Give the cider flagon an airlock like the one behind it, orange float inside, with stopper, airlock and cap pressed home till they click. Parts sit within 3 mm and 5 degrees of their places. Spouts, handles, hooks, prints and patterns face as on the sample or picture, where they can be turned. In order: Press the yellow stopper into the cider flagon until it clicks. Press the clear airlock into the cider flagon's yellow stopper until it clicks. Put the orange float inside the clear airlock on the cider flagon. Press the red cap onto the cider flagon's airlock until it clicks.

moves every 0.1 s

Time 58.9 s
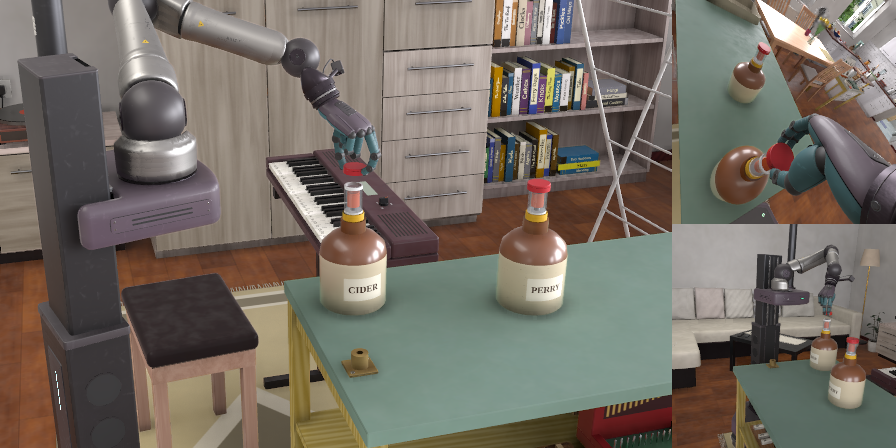C523 R508660699500600500588500452037t515522624i523574625m505574625r490543556l478542550e399586725

hold
hold
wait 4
R499508500t504538486i498479494
R499514501
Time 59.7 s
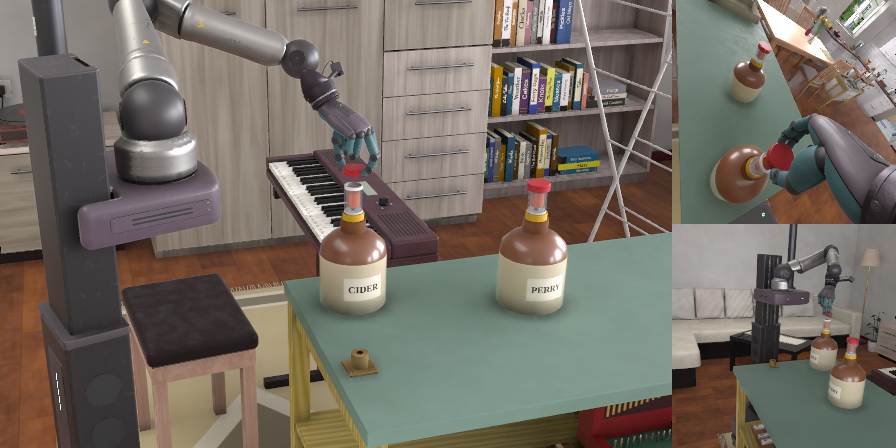C523 R508662700500600500588500452037t515521624i524573625m505574625r490543556l478542550e399586726

R499518501
R499518501e500510504
R499516500e500508503
R499514499
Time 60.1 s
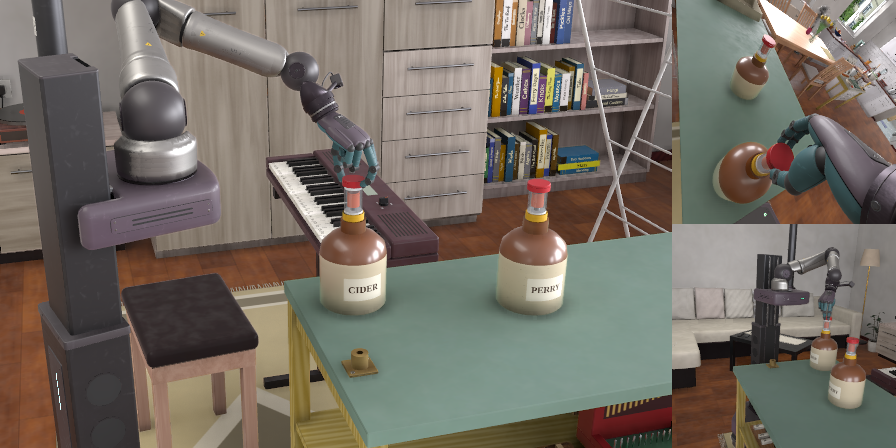C523 R508668700500600500588500452037t515521624i524573625m505574625r490543556l478542550e400589727

R500509498
hold
hold
hold
R499505499
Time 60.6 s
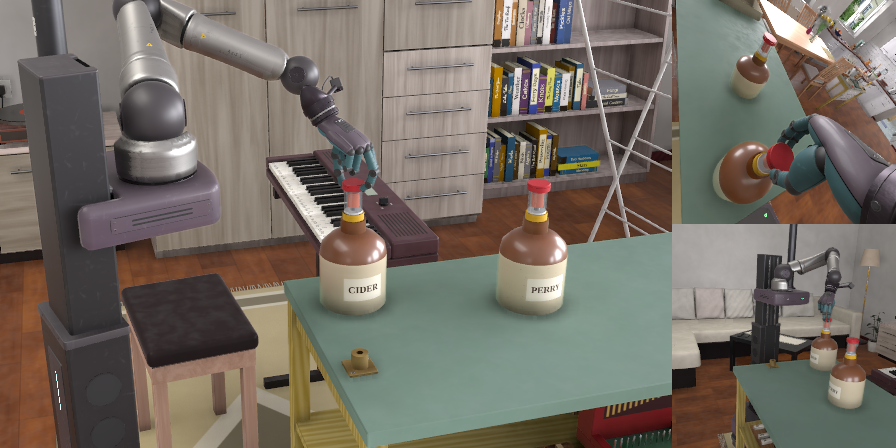C523 R508669700500600500588500452037t515521624i524573625m505574625r490543556l478542550e400589727

R499508499
R499510499
R499511499
R499511499
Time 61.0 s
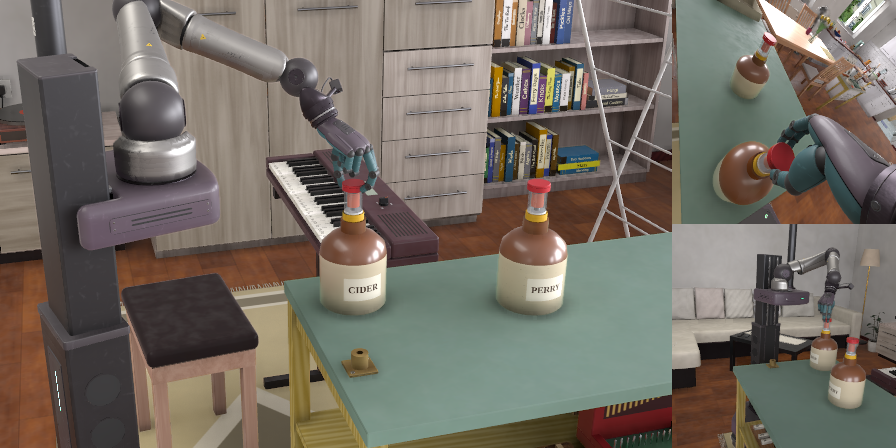C523 R508670700501600500588500452037t515521624i524573625m505574624r490543556l478542550e401590728

Rt505539485i498481495
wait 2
R499505500
R499501499
R500499499
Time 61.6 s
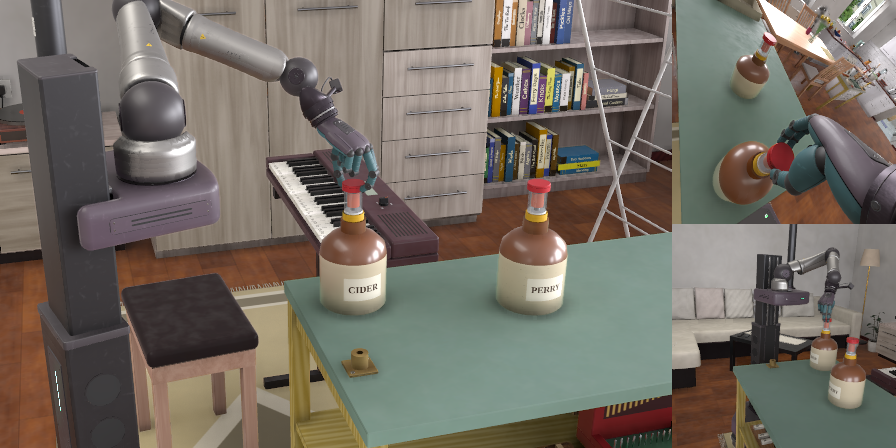C523 R508670700500600500588500452037t515522624i524573625m505574624r490543556l478542550e400590727

R500498499
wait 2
R500500499t503530491i498485497m500486496
Rt501511498i499495499m500495499
R500501499t500499500i500501500m500501500
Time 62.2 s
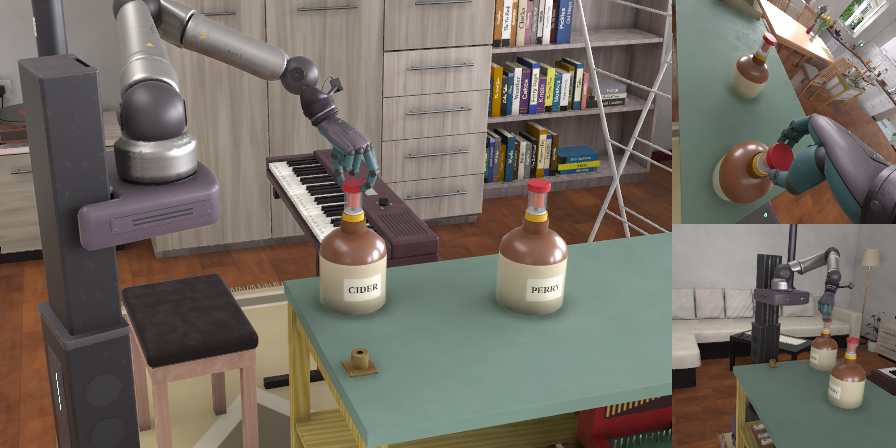C523 R508669700500600500588500452039t514521624i524574625m505575625r490543556l478542550e400589727

Rt500497500i500503500m500503500
Rt500496500i500505500m500505500
Rt501491500i500507500m501508500r500498504l501499504
Rt501494500i500504500m501505500l500499503
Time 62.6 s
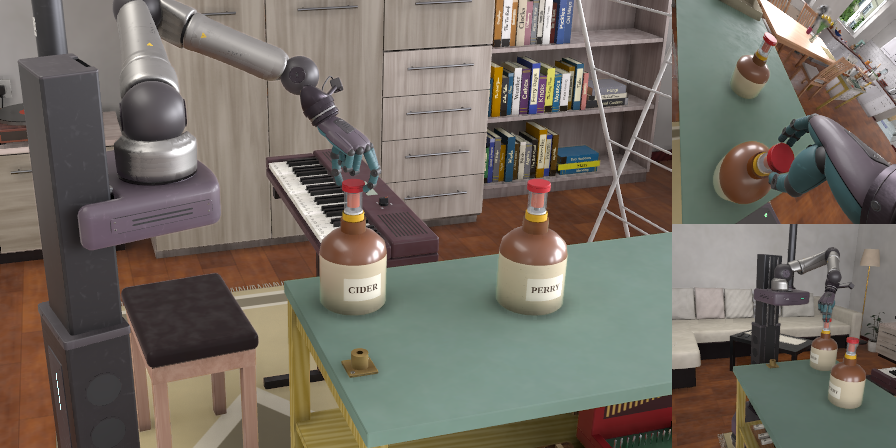C523 R508669700500600500588500452053t515514624i524580625m506582625r490542558l478541552e401589727

R500500498t501497500i500501500m501499500r500498507l501498506
R500497498t500501500r500500504l500499503
R499493498r500500502
R497485499r500500502l500500502
